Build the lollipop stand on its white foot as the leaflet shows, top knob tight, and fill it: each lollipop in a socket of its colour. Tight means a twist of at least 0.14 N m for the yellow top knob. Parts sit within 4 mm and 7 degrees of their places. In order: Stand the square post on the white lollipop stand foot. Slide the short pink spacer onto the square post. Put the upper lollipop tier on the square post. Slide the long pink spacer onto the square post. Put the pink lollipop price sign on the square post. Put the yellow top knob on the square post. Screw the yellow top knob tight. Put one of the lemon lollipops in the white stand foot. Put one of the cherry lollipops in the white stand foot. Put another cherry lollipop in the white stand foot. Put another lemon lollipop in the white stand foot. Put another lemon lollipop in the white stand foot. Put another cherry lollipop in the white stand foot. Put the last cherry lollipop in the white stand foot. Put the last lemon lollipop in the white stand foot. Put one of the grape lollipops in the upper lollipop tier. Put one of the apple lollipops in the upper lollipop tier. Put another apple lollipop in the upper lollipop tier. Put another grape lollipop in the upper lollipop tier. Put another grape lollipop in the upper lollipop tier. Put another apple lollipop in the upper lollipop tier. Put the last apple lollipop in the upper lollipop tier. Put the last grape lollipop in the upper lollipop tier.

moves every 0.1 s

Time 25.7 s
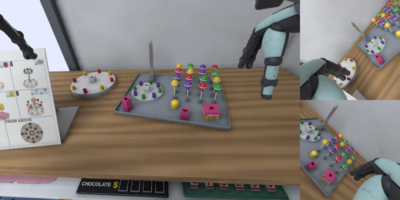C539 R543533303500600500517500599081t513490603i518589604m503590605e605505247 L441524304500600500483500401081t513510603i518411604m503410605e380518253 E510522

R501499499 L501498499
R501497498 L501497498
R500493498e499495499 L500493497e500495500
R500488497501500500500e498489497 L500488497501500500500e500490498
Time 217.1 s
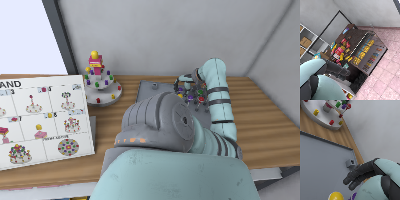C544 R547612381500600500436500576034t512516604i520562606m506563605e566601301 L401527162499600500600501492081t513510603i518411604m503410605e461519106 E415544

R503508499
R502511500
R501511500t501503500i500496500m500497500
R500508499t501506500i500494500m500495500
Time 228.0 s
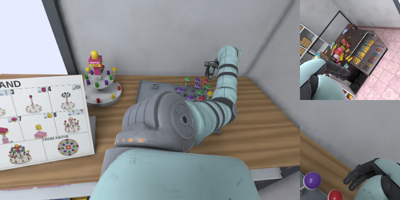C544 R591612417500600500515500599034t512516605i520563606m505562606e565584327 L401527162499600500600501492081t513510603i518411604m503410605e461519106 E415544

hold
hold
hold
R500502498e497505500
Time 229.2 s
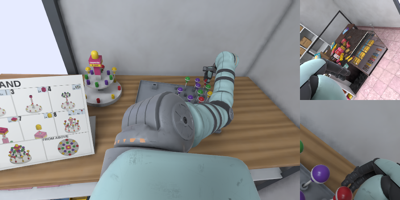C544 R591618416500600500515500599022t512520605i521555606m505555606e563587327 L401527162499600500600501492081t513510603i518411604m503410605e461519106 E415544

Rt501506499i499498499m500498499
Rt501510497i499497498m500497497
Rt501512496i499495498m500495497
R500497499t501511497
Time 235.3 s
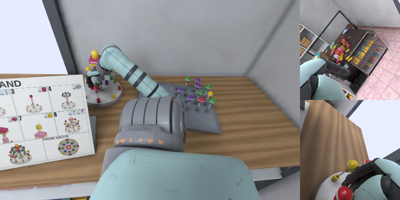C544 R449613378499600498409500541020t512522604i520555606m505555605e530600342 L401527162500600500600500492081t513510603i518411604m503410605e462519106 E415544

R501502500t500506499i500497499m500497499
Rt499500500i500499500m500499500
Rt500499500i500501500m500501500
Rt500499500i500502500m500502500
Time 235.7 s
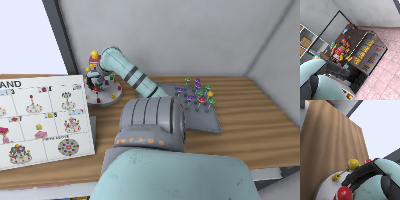C544 R449614378499600498409500541023t512520605i520556606m505556606e529602341 L401527162500600500600500492081t513510603i518411604m503410605e462519106 E415544

Rt500498500i500503500m500503500
Rt500498500i500503500m500503500
Rt500497500i500503500m500503500
Rt501498500i500503500m500503500
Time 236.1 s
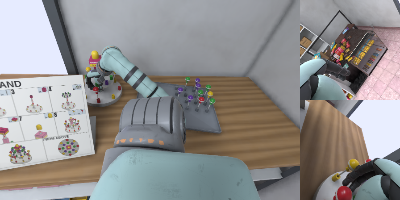C544 R449614378499600498409500541029t512518604i520559606m505559606e529601341 L401527162500600500600500492081t513510603i518411604m503410605e462519106 E415544

Rt501499500
hold
hold
hold
R501490499
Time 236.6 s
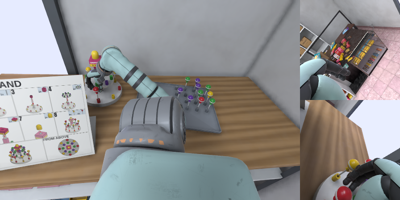C544 R449614378499600498409500541031t513517604i520561606m505561606e529601341 L401527162500600500600500492081t513510603i518411604m503410605e462519106 E415544

R503481499t500499500i500501500m500502500
R508474500500502500500
R515472500500503500500
R528475499500504500500t500499500e520488500
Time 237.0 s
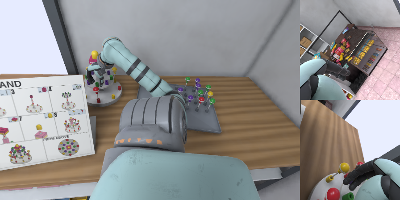C544 R451606378499600498410499543033t513517604i520562606m505563606e533595345 L401527162500600500600500492081t513510603i518411604m503410605e462519106 E415544

R542481499500506500500e529493491
R549488499500507500500e534497483
R552494499500507499500e533500478
R553499499500508499500
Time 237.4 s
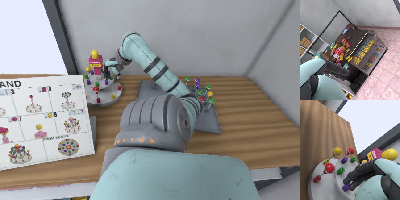C544 R472599378498600499415499552034t512516604i520562606m505563606e546594338 L401527162500600500600500492081t513510603i518411604m503410605e462519106 E415544

R553502499500508499500
R552503499500508499500e528504468
R552504499500508499500e523505468
R552505499500508499500e521504467
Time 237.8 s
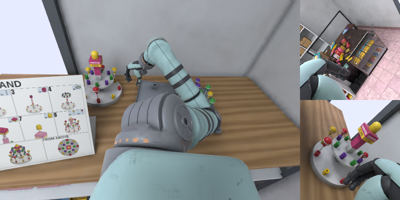C544 R491600378498600500421499561034t512516604i520562606m505563606e559596324 L401527162500600500600500492081t513510603i518411604m503410605e461519106 E415544

R553504499500508499500e519503467
R553504500499508499500e516502469
R553505500499509499500e513502471
R552505499500509499500e511501472
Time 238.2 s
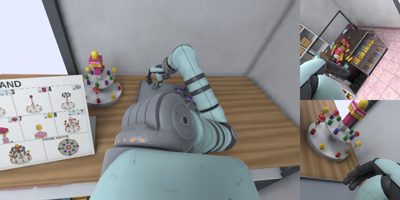C544 R517602378499600499430500572034t512516604i520562606m505563606e566597311 L401527162499600500600501492081t513510603i518411604m503410605e461519106 E415544

R552504499500508499500e510500474
R552504500500508499500e508499478
R551504500500508499500e506500480
R551504499500508499500e505499483
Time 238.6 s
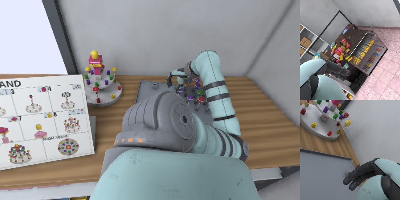C544 R540604378499600500439500580034t512516604i520562606m505563606e569597301 L401527162499600500600501492081t513510603i518411604m503410605e461519107 E415544

R551505499500508499500e504498486
R551506500500507499500e503498490
R550506500500507499500e502499492
R545507500500506499500e502498497
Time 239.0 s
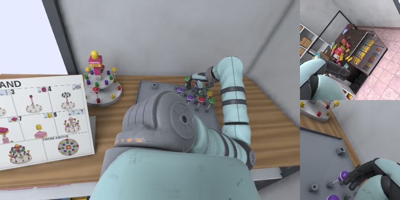C544 R562607378499600500449500586034t512516604i520562606m505563606e571596296 L401527162499600500600501492081t513510603i518411604m503410605e461519106 E415544

R537508500500505499500e501499498
R523509500e498503499
R511510500500502499500
R504506500
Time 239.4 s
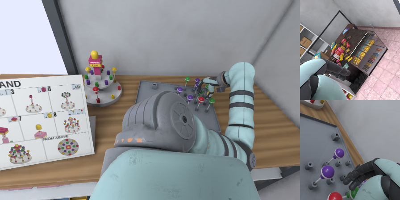C544 R574612378499600500453500588034t512516604i520562606m505563606e570597295 L401527162499600500600501492081t513510603i518411604m503410605e461519106 E415544

hold
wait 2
R499499500
hold
R499499501
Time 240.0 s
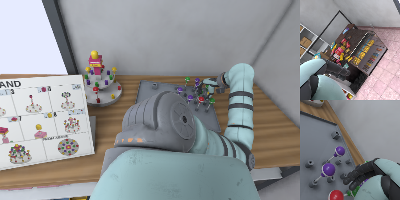C544 R574612378500600500453500588034t512516604i520562606m505563606e570597295 L401527162499600500600501492081t513510603i518411604m503410605e461519106 E415544

R498499501
hold
hold
hold
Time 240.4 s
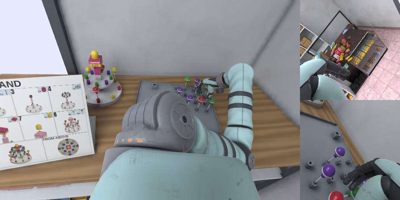C544 R574612378500600500453500588034t512516604i520562606m505563606e570598295 L401527162499600500600501492081t513510603i518411604m503410605e461519106 E415544

R500503500
R500508501
R500511501
R500511500t500503500i500496500m500497500
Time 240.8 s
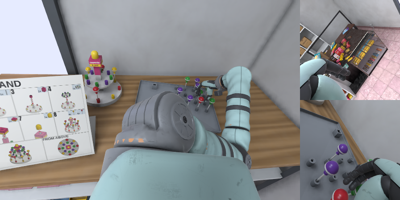C544 R574616378500600500453500588034t512516604i520562606m505563606e569599295 L401527162499600500600501492081t513510603i518411604m503410605e461519106 E415544

R500508500t500505500i500494500m500494500
R500504500t500505500i500494500
R500501500t500505500i500493500m500494500
Rt500504500i500493500m500494500
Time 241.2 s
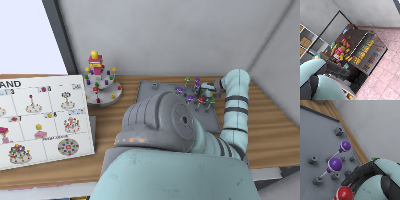C544 R574618378500600500453500588022t513521605i521555606m505557606e567601295 L401527162499600500600501492081t513510603i518411604m503410605e461519107 E415544

Rt501500500i499498500m500499500
Rt501505499i499498499m500498499
Rt501510497i499496498m500497498
Rt501513497i499494498m500496498
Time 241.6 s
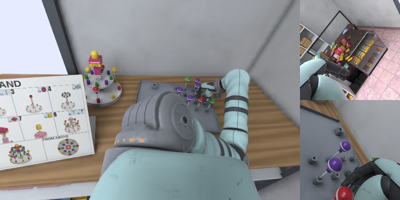C544 R574618378500600500453500588021t513521604i520554606m505556605e567601295 L401527162499600500600501492081t513510603i518411604m503410605e461519106 E415544

R500498500m500496498
R499490500i499493498m500494498
R499480500
R500471500t500511497e510486503
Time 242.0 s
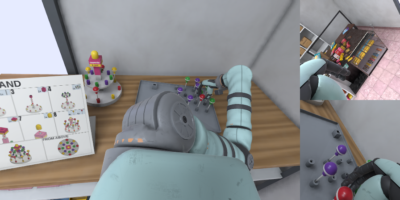C544 R574613378500600500453500588020t513522604i521554606m505555605e569598295 L401527162499600500600501492081t513510603i518411604m503410605e461519106 E415544

R500463500e513481503
R500456500e517473504
R498453500e518469503
R489461502e512476507
